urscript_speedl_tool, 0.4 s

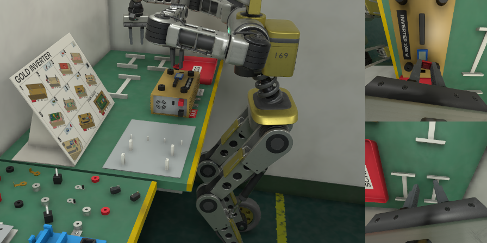R -191 575 1801, 0 100 0, -99 0 -15, 37. L -5 582 1540, 0 100 -1, -93 0 38, 23. Base. Camera 710, 2 48 88, 100 -3 0

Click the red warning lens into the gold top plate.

speedl(in_tool([0.000, 0.000, 0.000, 0.00, 0.00, 0.00]), a=5) # right
rq_move(170) # right
speedl(in_tool([-0.107, -0.005, 0.027, -0.01, -0.01, -0.43]), a=5) # left
rq_move(255) # left
set_base([0.000, 0.000, 0.000])
